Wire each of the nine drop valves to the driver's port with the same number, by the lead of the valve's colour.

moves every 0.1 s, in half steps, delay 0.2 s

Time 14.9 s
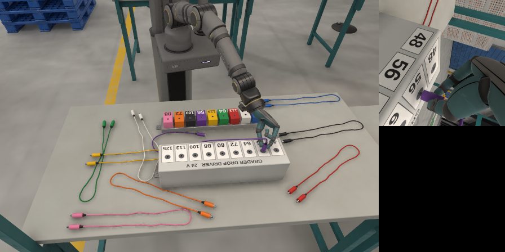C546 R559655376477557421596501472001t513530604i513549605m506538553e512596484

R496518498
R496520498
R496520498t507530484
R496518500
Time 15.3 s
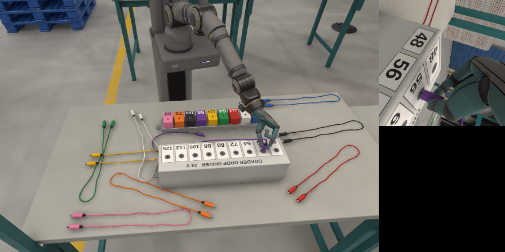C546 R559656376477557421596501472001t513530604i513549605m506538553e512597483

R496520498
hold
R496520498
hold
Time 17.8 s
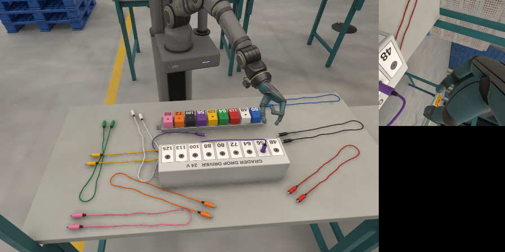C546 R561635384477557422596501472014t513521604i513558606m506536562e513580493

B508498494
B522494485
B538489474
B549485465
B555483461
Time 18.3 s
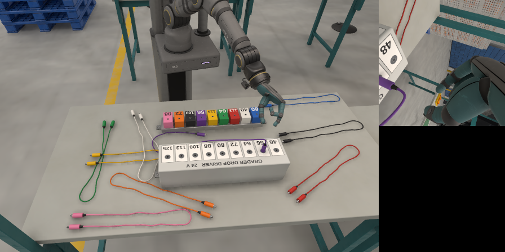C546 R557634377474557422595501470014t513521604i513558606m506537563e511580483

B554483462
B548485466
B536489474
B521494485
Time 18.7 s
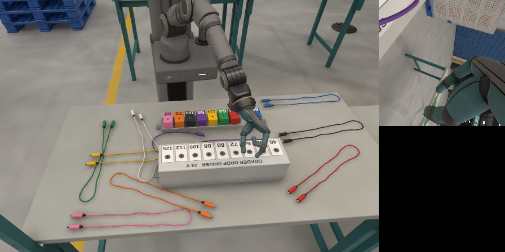C546 R535635346466558425592501460014t513521604i513558606m506537563e501580458

hold
hold
hold
hold
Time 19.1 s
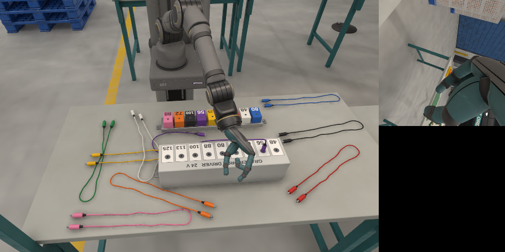C546 R527635337464558427590501456014t513521604i513558606m506537563e498580452

hold
hold
hold
R474506494502506494500
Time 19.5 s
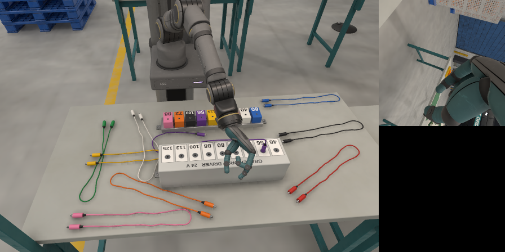C546 R527635337464557427590501456014t513521604i513558606m506537563e498580452

R447516490505512488500
R410524494507518480500
R385528504508524474500
R374526529508528472500
R374520553508532472500
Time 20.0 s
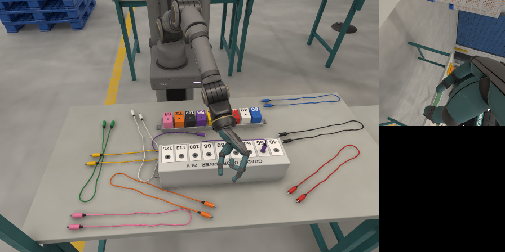C546 R521637336463560430588498452014t513521604i513558606m506537563e495580451

R378514576506534472500
R385510590506536474500
R389508597504540478500
R395506601503542480500
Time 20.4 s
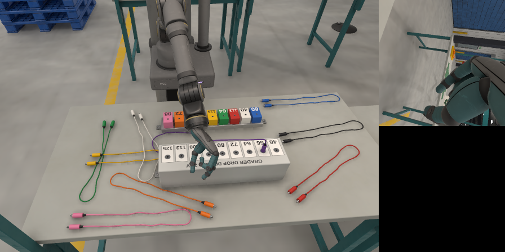C546 R500641344462569439576486437014t513521604i513558606m506537563e480570456

R401506599503546484500
R407504598503548486500
R413506592503550490500e510462557
R420506589503550492500
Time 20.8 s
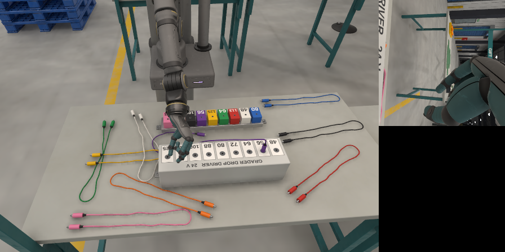C546 R484642360457574449559480422014t513521604i513558606m506537563e478562466

R424508585502552494500
R430510581504552496500
R434512578504552498500
R441514574506552500500
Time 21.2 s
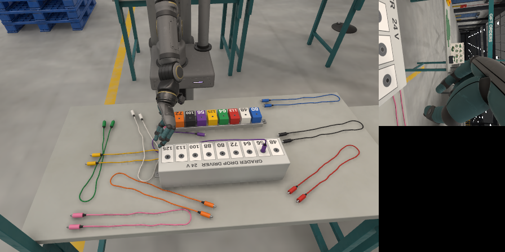C546 R473643372450577460539478410014t513521604i513558606m506537563e479558472

R445514570506552500500
R449514569508552501500
R451516567508552501500
R453518565508552503500
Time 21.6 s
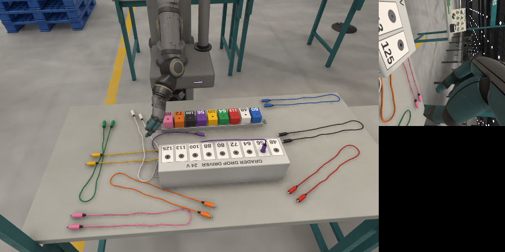C546 R464645385442578476513480403014t513521604i513558606m506537563e481556476

R456520563510552503500
R458520561510554503500
R460520559510552501500
R464520558510552501500
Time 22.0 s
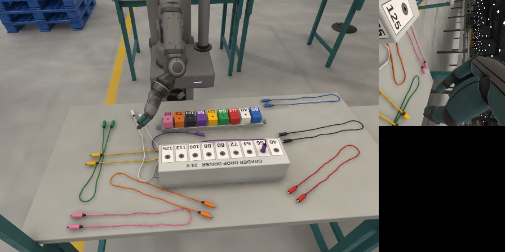C546 R455648397438578498483484403014t513521604i513558606m506537563e482556476

R466522556512552501500
R466522556512552499500
R468524554512552499500
R468524554512552497500
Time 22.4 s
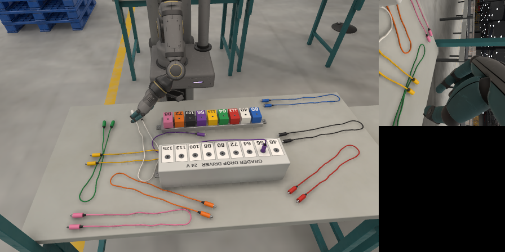C546 R450651407440578520456489411014t513521604i513558606m506537563e483558473

R470526554512550497500
R470526552512550497500
R472526552512550497500
R470528550512550495500
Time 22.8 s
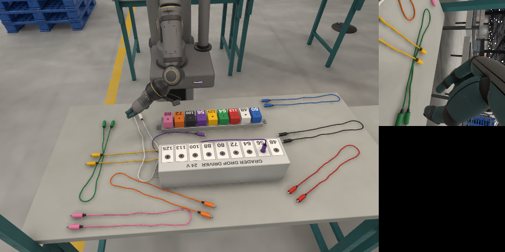C546 R446655416450577540434495425014t513521604i513558606m506537563e482560469

R470528550512550495500
R470530550513550493500
R473532548513550493500
R473534548511550491500
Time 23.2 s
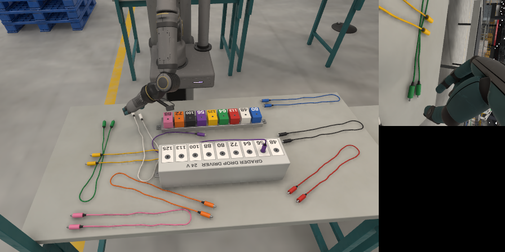C546 R442660424464574556416501445014t513521604i513558606m506537563e480563464

R473536544511550491500
R473540542509548491500
R477546537509538493500
R482546531504526494500
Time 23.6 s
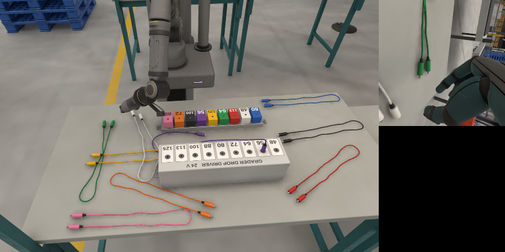C546 R438665432485572568405508470014t513521604i513558606m506537563e476567459

R489536519
hold
R498508504500502500500
hold
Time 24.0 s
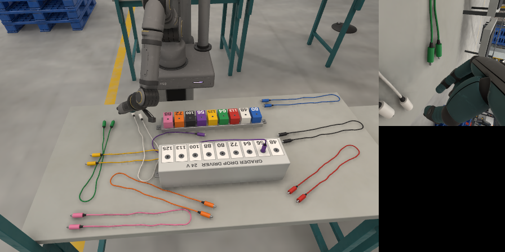C546 R436671437496570571402511484014t513521604i513558606m506537563e474570456

hold
R499516510t500502501i500497500
R501530520502500500500t500502500i500496499
R500544530t501508499i501491498m500500498
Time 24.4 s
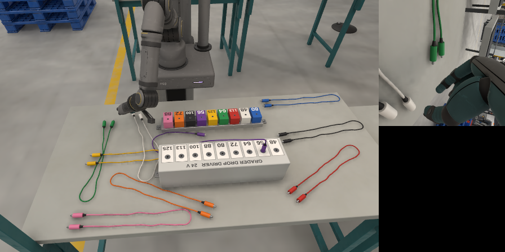C546 R436672437497570571402511485014t513521604i513557606m506537563e473571455

R500548534502502500500t500502500i500498500m499500500
R500548534t500507499i500494499m500500499
R502544532t499499501i499503501m500500501
R500536522
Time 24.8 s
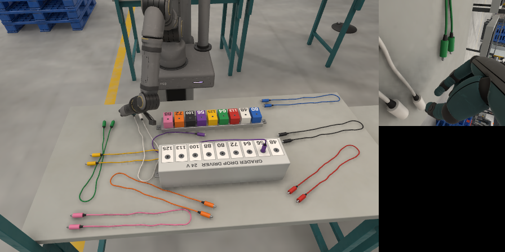C546 R436678441497570572402511485007t513525604i513552605m505537562e473573454

R501528514
R500518506
R500512502
R500508500
